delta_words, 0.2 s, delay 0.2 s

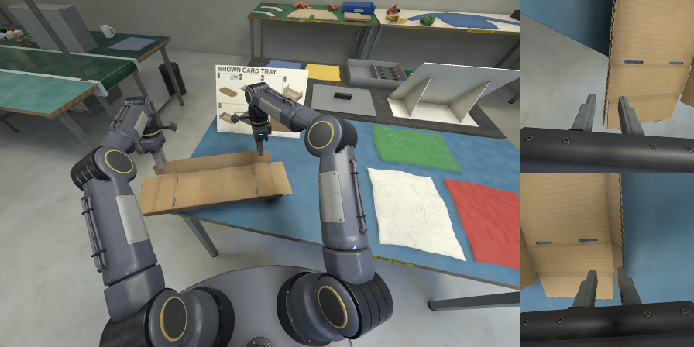R -1 543 551, 3 99 -17, -16 17 97, 28. L -399 571 501, 5 95 -32, 15 -32 -94, 31. Base. Camera 624, 0 79 62, 100 0 0

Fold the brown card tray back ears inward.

R right 18 down 29 away 22 tipnear 6 tipright 1 L left 6 down 12 near 1 tipaway 0 close 7
